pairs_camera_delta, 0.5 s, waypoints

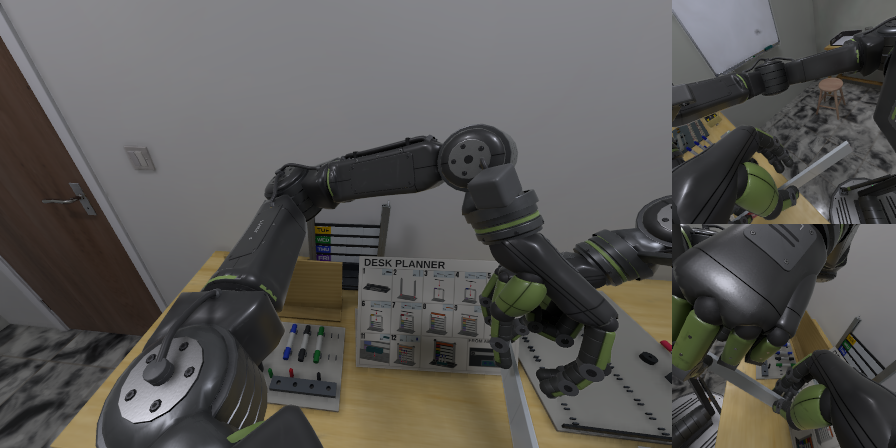R 248 156 352, -24 94 25, -83 -33 44, 0, tips 15 41 124, 24 53 126, 6 54 125, -10 43 56, -22 42 51. L 196 147 248, -18 95 25, -85 -28 45, 23, tips 15 -28 124, 24 -66 125, 6 -66 125, -10 -40 66, -21 -39 59. Base. Head 52 32. Camera 676, 0 -85 -53

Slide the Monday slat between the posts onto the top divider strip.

R: position x=+1 y=+0 z=+0 rotation rx=-0.1 ry=+0.0 rz=+0.0 grip=+1 thumb thumb_x=+8 thumb_y=+48 thumb_z=-33 index index_x=-10 index_y=-32 index_z=-20 middle middle_x=-2 middle_y=-25 middle_z=-17 ring ring_x=+0 ring_y=-1 ring_z=+0 little little_x=+0 little_y=+0 little_z=+0 | L: position x=+5 y=+3 z=+11 rotation rx=+0.4 ry=-1.1 rz=-0.1 grip=-1 thumb thumb_x=+0 thumb_y=+0 thumb_z=+0 index index_x=+0 index_y=+0 index_z=+0 middle middle_x=+0 middle_y=+0 middle_z=+0 ring ring_x=+0 ring_y=+0 ring_z=-1 little little_x=-1 little_y=+0 little_z=+0 | base forward=+0 left=+0 turn_left=+0.0
